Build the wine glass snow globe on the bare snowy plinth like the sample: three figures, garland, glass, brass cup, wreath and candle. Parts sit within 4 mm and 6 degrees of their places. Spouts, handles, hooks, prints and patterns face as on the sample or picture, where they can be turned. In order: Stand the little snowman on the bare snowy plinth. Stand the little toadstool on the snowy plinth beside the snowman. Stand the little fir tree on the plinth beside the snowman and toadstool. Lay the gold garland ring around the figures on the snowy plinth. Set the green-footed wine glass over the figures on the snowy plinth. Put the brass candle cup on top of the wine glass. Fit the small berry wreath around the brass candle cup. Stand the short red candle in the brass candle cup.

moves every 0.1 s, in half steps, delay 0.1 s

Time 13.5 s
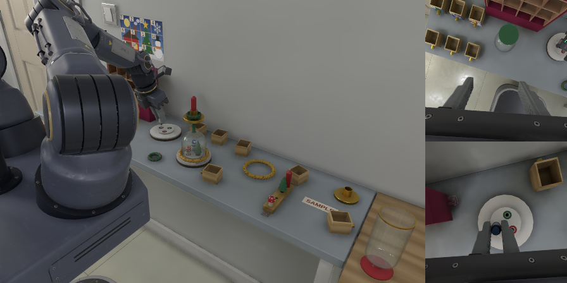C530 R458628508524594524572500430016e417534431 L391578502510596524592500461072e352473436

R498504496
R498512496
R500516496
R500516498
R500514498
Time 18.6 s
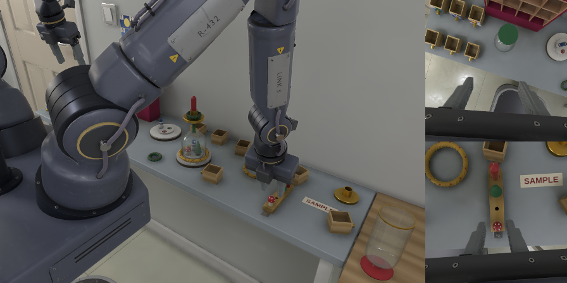C530 R540629409519594528583500444033e520499372 L392578502510596524592500461072e352473436

R498516500
hold
hold
hold
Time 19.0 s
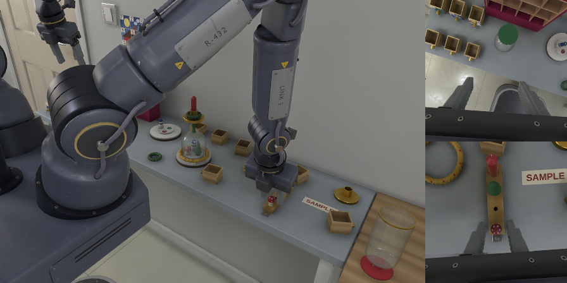C530 R540632409519594528583500444033e522501373 L392578502510596524592500461072e352473436

R500502498
R500506498500500498481
hold
R498500500
hold
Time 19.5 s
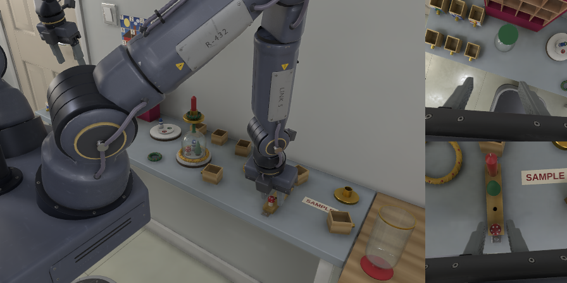C530 R540633409520594528583499444033e522502373 L392578502510596524592500461072e352473436

hold
hold
R498498498
R498488498500500500496
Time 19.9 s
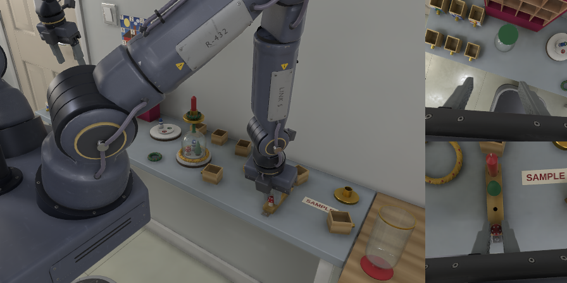C530 R540633409519594528583500444017e522502373 L392578502510596524592500461072e352473436

R498474502
R494456514500496500500
R486446530500492500500
R473444556500490500500
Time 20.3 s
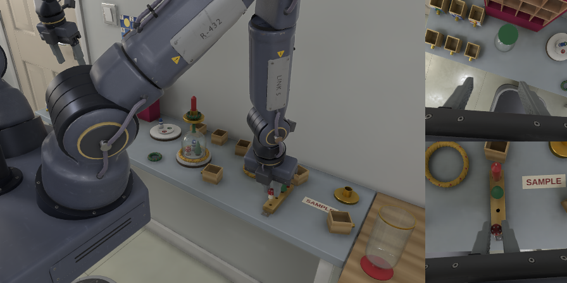C530 R538625412519594528584500447017e516495374 L392578502510596525592500462072e352473436

R461450578498486500500
R455454589498484500500
R453458591500484500500
R451462591500484502500
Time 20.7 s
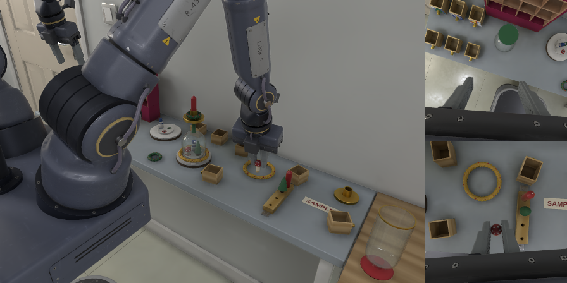C530 R531616428516594529589499454017e506489384 L392578502510596524592500462072e352473436

R449462591500482502500
R451462589500484500500e435488551
R451462589500484500500
R449464591500484500500
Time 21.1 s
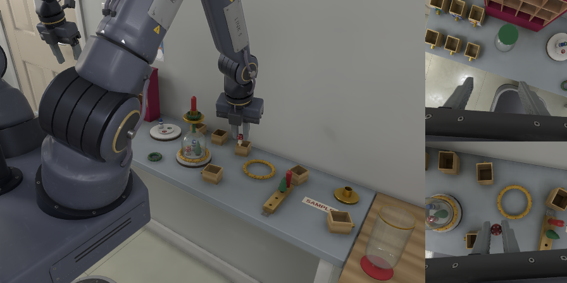C530 R518607450511595530594500467017e489485397 L392578502510596524592500462072e352473436

R447464589500484500500
R443468587502484500500
R439474587502482500500
R433484583502482500500
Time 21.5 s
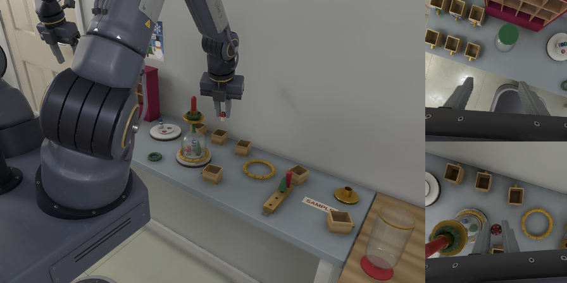C530 R506600469507595532598500479017e479486405 L392578502510596524592500462072e352473436

R427492577502484500500
R421502571502486500500
R415512567502486500500
R413520559502486500500
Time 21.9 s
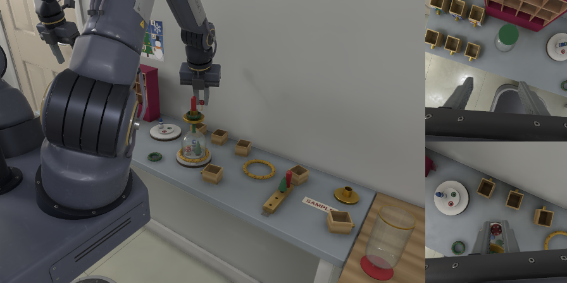C530 R491600484504594533599500489017e472488411 L392578502510596524592500462072e352473436

R411526555502488500500
R411532551500490500500e448538543
R411540549500490500500e446542543
R426546539502492500500e456544540
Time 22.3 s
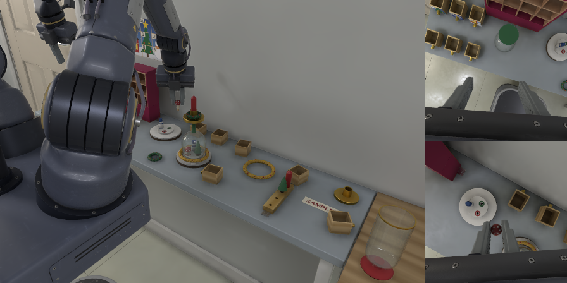C530 R470608497501594533600499499017e458498423 L391578502510596524592500462072e352473436

R440552529e466546536
R466546516e482538528
R486536504e494526518
R498518500e502514510
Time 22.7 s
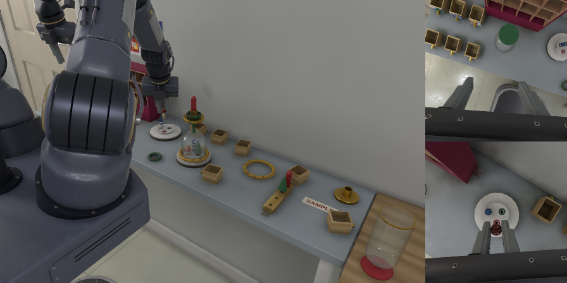C530 R461618502500594534600500500017e453506429 L391578502510596524592500461072e352473436

Re502504504
hold
R502498496
R502500496
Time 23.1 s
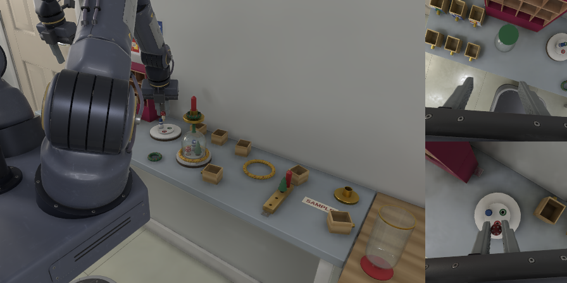C530 R461619502500594534600500500017e453506429 L391578502510596524592500461072e352473436

R502510498
R502524498
R502538498
R500546498
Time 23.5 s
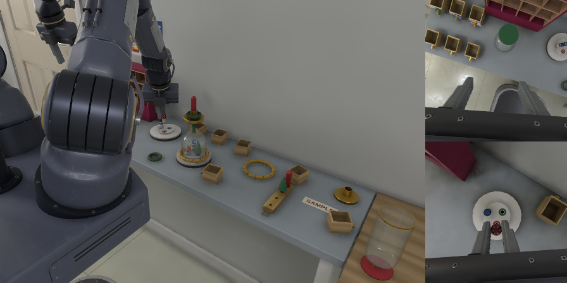C530 R461624502500594534600500500017e454509431 L391578502510596524592500461072e352473436

R500536498
R500524498
R500516498
R500514498
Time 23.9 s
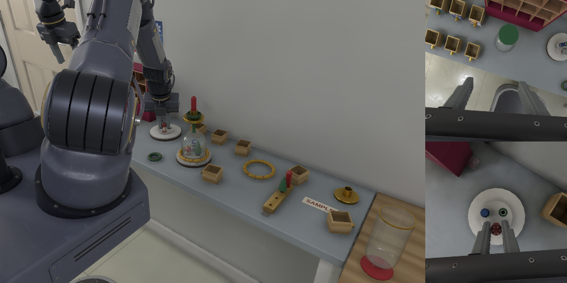C530 R461631502500594534600500500017e455514434 L391578502510596524592500461072e352473436

R502516496500498500500
R502516496
R502514496
hold
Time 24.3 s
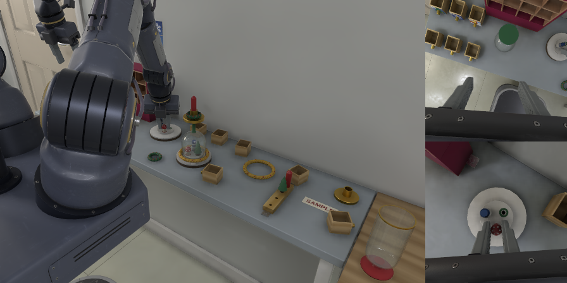C530 R461632502500594534600500501017e455515434 L391578502510596525592500461072e352473436

hold
R502506496
R502502496500500500510
R502500496500500500507
hold
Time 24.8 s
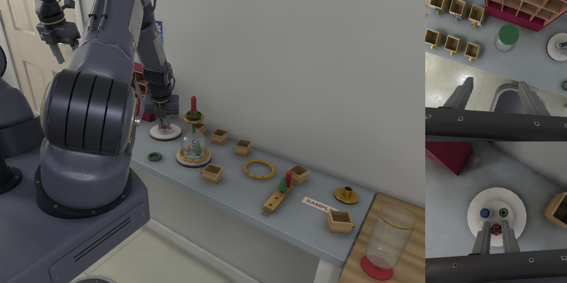C530 R461632502500594534600500501019e455514434 L391579502510596524592500462072e352473436

hold
R500496496
R500486496
R500472498
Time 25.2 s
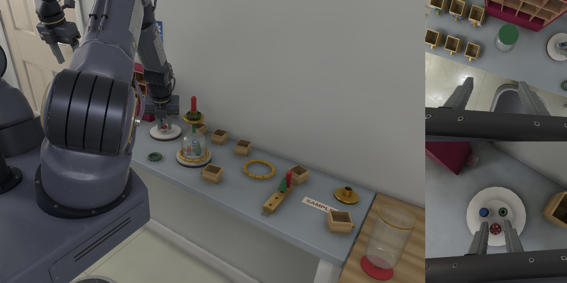C530 R461631501500594534600500501024e455514434 L392578502510596524592500461072e352473436

R504456496500502500500
R512442492500504500500
R536432480498510500500
R560434467498518502513
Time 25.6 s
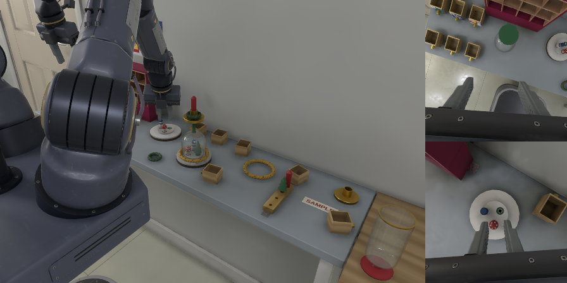C530 R465620500501594533600500497024e456505429 L391578502510596524592500461072e352473436

R574438457498522502500e518452462
R581444453496522500500
R583448451496522500500
R587452447498526500500
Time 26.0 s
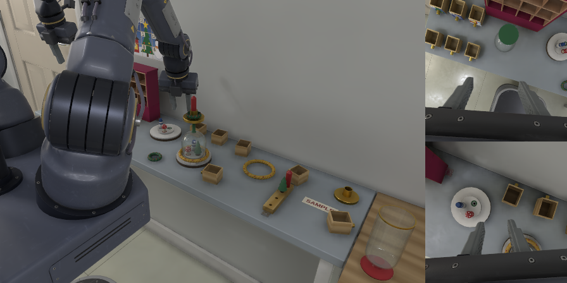C530 R482607490506595531598500481037e461495420 L391578502510596524592500461072e352473436

R585460443498528500500
R583466437498528500500
R579478429500528498500
R579488423500528498500
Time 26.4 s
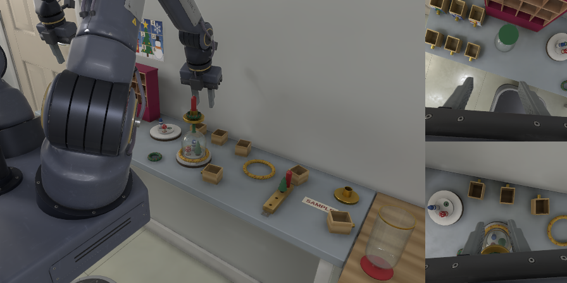C530 R500600477512595529592500460037e466488413 L392578502510596524592500461072e352473436

R575500419498528500500
R573508415500528500500
R569514413500526498500
R565518415500524498500
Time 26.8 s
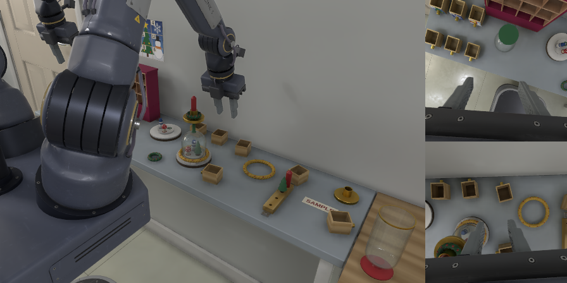C530 R516602460518595525582500443037e473485407 L392578502510596524592500461072e352473436

R565522413500524498500
R563526413502524498500
R563528417502524498500
R565532417502524498500
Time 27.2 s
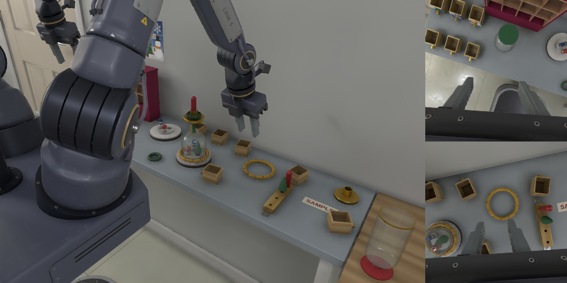C530 R530607442523595523571500429037e484485402 L392578502510596524592500461072e352473436

R567536421502522498500
R565542427502520498500
R565550433502518498500
R557558445502514498500
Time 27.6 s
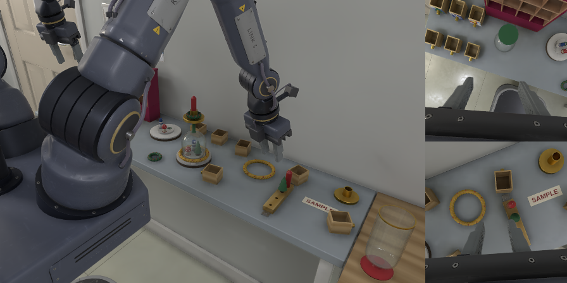C530 R544617426528594520559500419037e500491396 L392578502510596524592500461072e352473436

R536562468
R516562484
R502548496
R500532498
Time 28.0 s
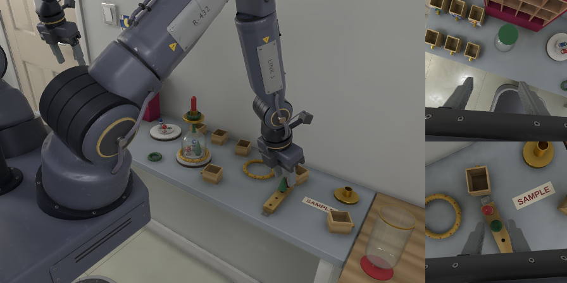C530 R549629422529594520556500417037e511500395 L392578502510596524592500461072e352473436

R500514500
hold
R498498498
hold
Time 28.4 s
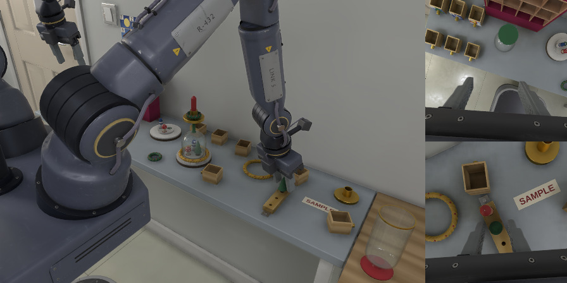C530 R550631422529594520556500417037e513502396 L392578502510596524592500461072e352473436

hold
hold
R500502500
R500504502500500500480
R500504500
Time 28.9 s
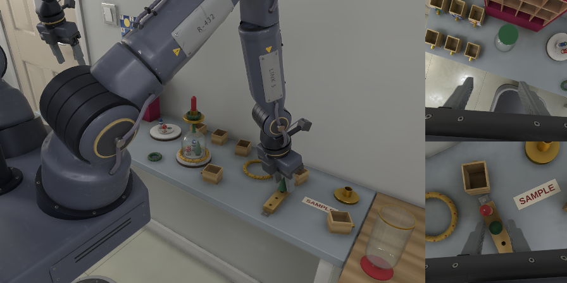C530 R550632422529594520556500417037e513503396 L392578502510596524592500461072e352473436

hold
hold
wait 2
R498496500500500500496
R498486500
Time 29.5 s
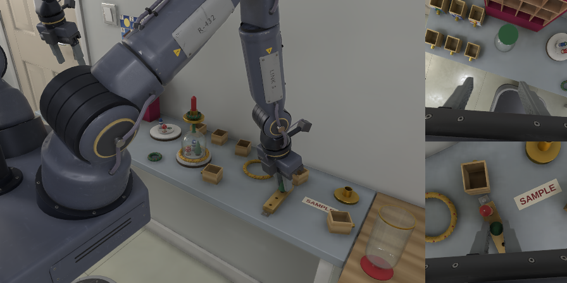C530 R550632422529594520556500417020e513503396 L392578502510596524592500461072e352473436

R496472500
R484458510
R470448528
R449452549500498500500
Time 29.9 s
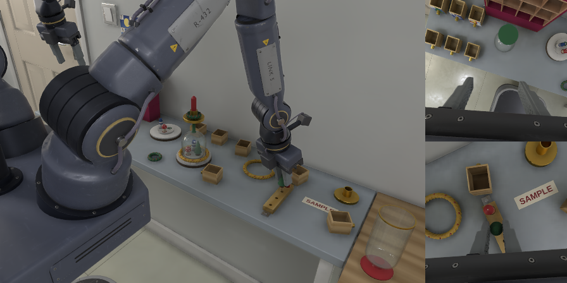C530 R547626424529594520557500418019e506496397 L392578502510596525592500462072e352473436

R433458567500496500500
R429462577500496500500
R429464583500496500500
R433464587500496500500
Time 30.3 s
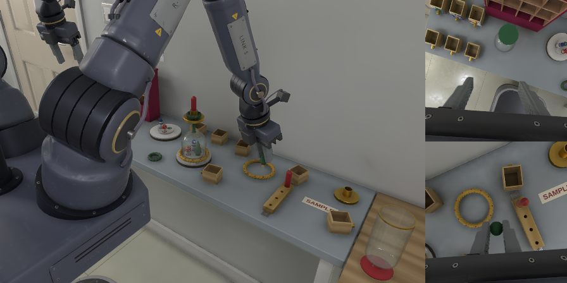C530 R534617439528594520559500419019e486491408 L392578502510596524592500462072e352473436

R435464589500496500500e391502551
R435468591500494500500e393510547
R437472589500494500500e408516537
R437476589500496500500
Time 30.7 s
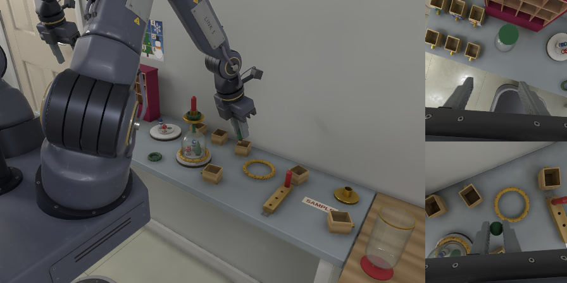C530 R519610458527594521561500421019e463493418 L392578502510596524592500462072e352473436

R437480587500496500500
R433486587502496500500
R429492589502496500500
R427498587502496500500
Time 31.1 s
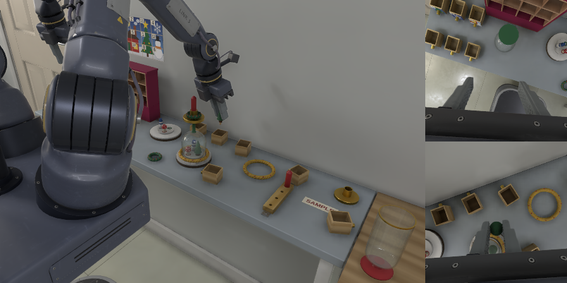C530 R507606475527594521563500423019e451497422 L392578502510596524592500461072e352473436

R423504583500494500500
R417512575500494500500
R413516569502496500500
R411516563502496500500e446550515
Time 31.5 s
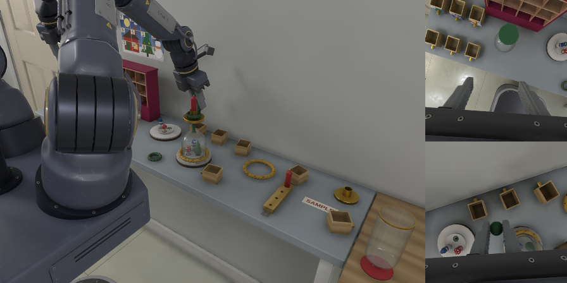C530 R488608495526594522566499425019e436509428 L391578502510596524592500462072e352473436

R407516557e446552513
R418524543e456548510
R436532529502498500500e470544510
R462536516e484536510
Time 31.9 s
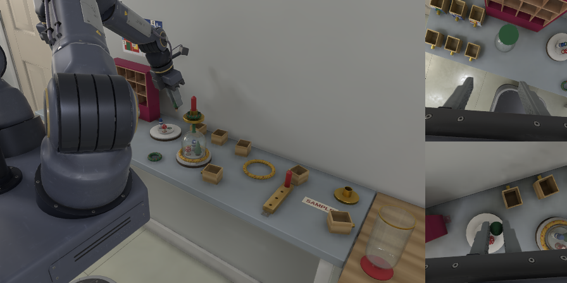C530 R471612505526594523567499426019e427517430 L391578502510596524592500462072e352473436

R484530504e496522508
R498518498500500502500e502512506
hold
hold
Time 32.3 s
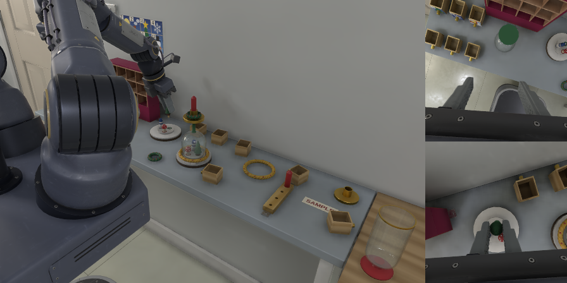C530 R466618508526594523568500426019e425523432 L392578502510596524592500461072e352473436

hold
R500510498
R500524498
R500540498
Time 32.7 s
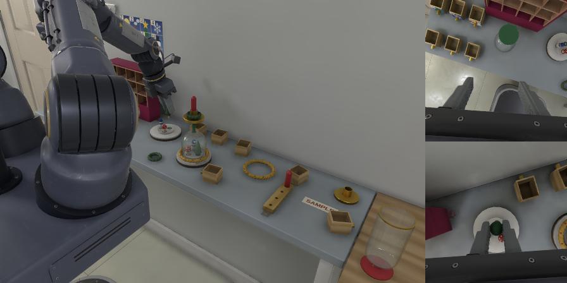C530 R465620508526594523568500426019e425525432 L391578502510596524592500461072e352473436

R500544498502498500500
R500536498
R500522498
R500516498
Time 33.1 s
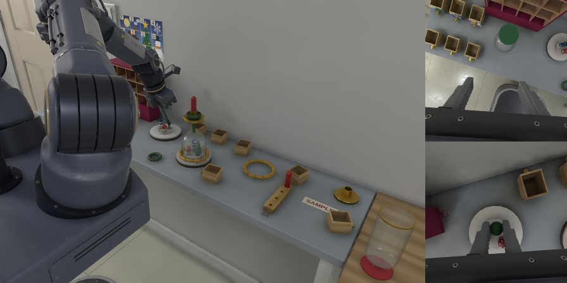C530 R465628508525594524568500427019e426528434 L391578502510596524592500461072e352473436

R500514498
R498516496500500500500
R498522496
R498520496
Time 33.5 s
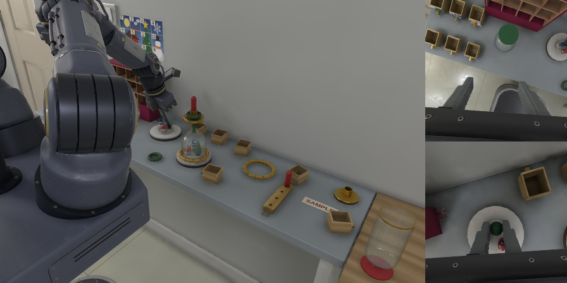C530 R466630508526593524568500427019e426530434 L391578502510596525592500461072e352473436

hold
hold
R498516496498500502492
R498518496
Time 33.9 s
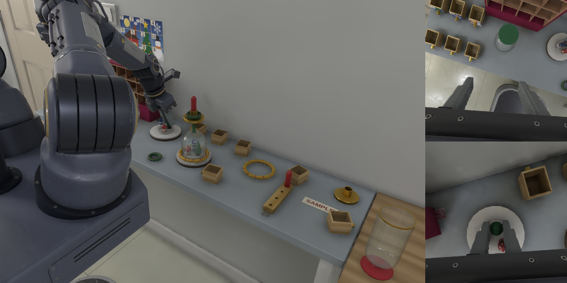C530 R466631508527593524568500427019e425531434 L391578502510596524592500461072e352473436

R498520496
R498520496500500502500
R498524494500500502504
R498526494
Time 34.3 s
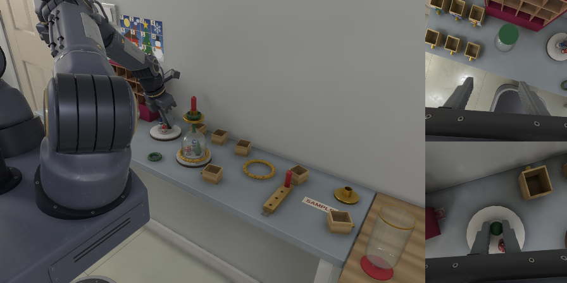C530 R465631508527593524568500427019e425531435 L391578502510596525592500461072e352473436

hold
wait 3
R498514494
R498502494498500504510
R498498494498500502509
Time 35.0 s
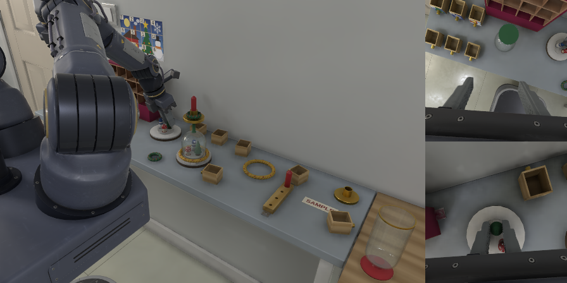C530 R465632507526593524568500427026e425531434 L391579502510596524592500462072e352473436

R502490498
R500482498
R500470498
R502450498
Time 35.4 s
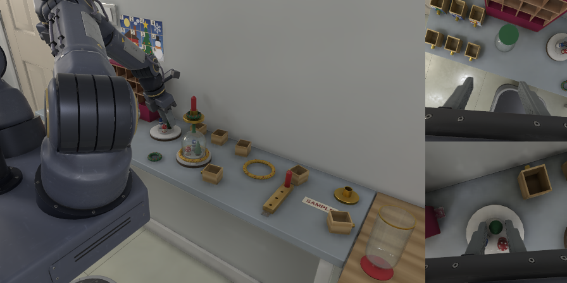C530 R465630507526594524568499427028e425530434 L391578502510596524592500461072e352473436

R510434492500498500497
R530430478500494502500
R552438465500490502500e530434480
R575446451500488500500
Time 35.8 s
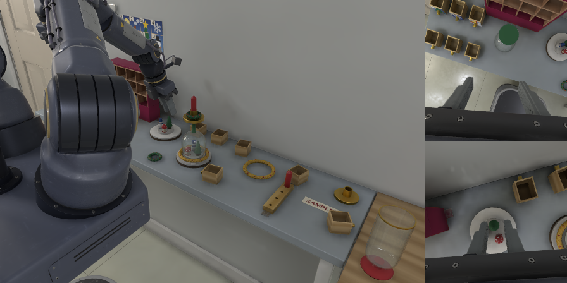C530 R470616505525594525571500429025e429516430 L391578502510596524592500461072e352473436

R583456445500486500500
R587462441500484500500
R589470439498482500500
R591480437498482500500
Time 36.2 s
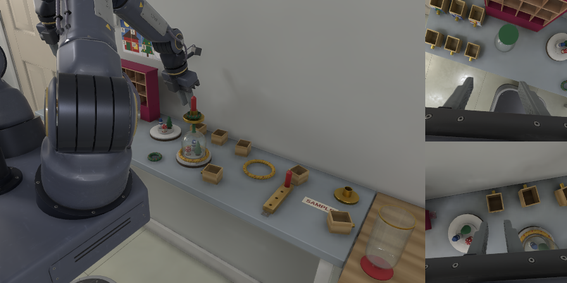C530 R487607494522594527578500438025e445501425 L392578502510596524592500461072e352473436

R593490435500482500500
R589506433500482500500
R585518431500482500500
R579534431500484500500
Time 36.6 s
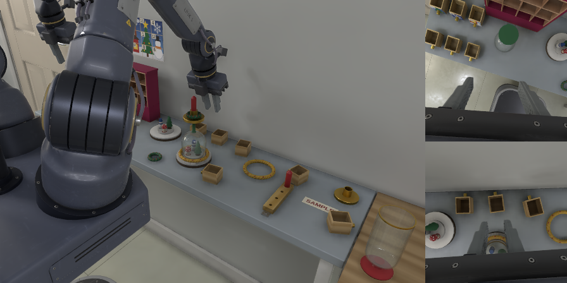C530 R507607480518594530586500449025e468494418 L392578502510596524592500461072e352473436

R571544429502484500500
R563554425502484498500
R555558423500486498500
R541566430500490500500
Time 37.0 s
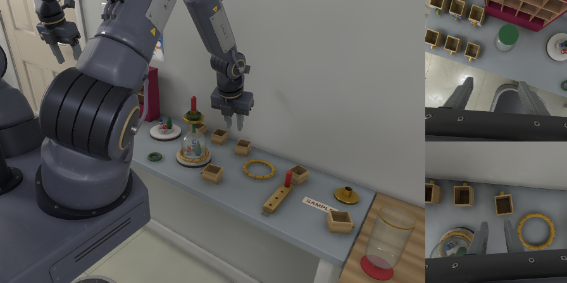C530 R522617465514594532591500460025e492496411 L392578502510596524592500461072e352473436

R531570442
R516560466500498500500
R506542486
R500520498
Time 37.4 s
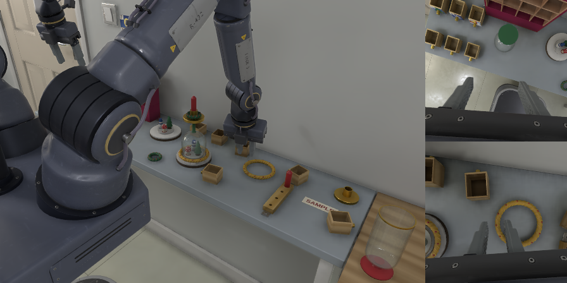C530 R528629455513594533593500463025e504503407 L392578502510596524592500461072e352473436

hold
hold
hold
R498516498
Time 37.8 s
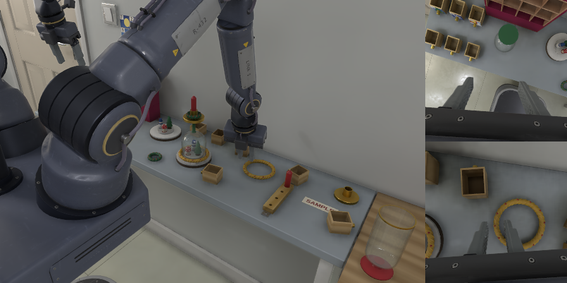C530 R528632455513594533593500463025e505505408 L392578502510596524592500461072e352473436

R498530500
R500532500
R500524498502500500500
R500512498
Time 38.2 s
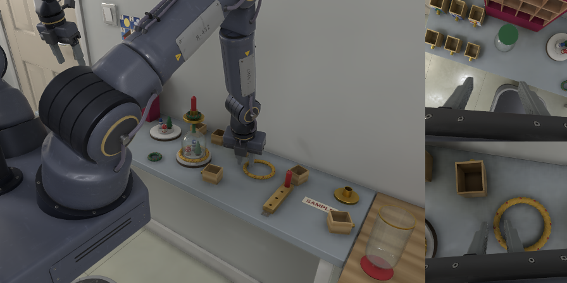C530 R527638456513593533593500463025e509510409 L392578502510596524592500461072e352473436

R500504498
hold
R498498500500500500485
hold
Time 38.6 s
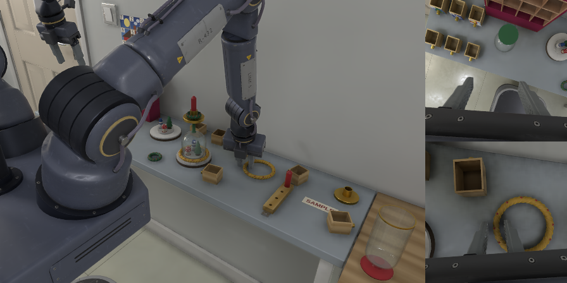C530 R527639456513593533593500463025e509511409 L392578502510596524592500461072e352473436

hold
hold
R500498498 L500500500
R500486498 L506498508
